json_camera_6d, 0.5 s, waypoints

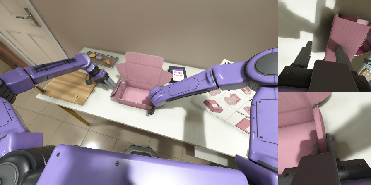R 117 39 689, 13 10 99, 97 21 -15, 13. L -189 -43 684, 52 58 63, 82 -12 -57, 62. Base. Head 7 56. Camera 619, 0 -55 -83
{"right": {"position": [0.117, 0.039, 0.689], "rotation": [0.225, -0.972, 0.065, 0.966, 0.213, -0.146], "gripper": 0.013}, "left": {"position": [-0.189, -0.043, 0.684], "rotation": [0.256, -0.806, 0.534, 0.816, -0.117, -0.566], "gripper": 0.062}, "base": [0.000, 0.000, 0.000], "head": [0.125, 0.984]}

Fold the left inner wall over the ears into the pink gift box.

{"right": {"position": [0.117, 0.040, 0.693], "rotation": [0.224, -0.973, 0.050, 0.965, 0.215, -0.148], "gripper": 0.006}, "left": {"position": [-0.113, -0.033, 0.664], "rotation": [0.254, -0.806, 0.535, 0.829, -0.104, -0.550], "gripper": 0.052}, "base": [0.000, 0.000, 0.000], "head": [0.125, 0.984]}
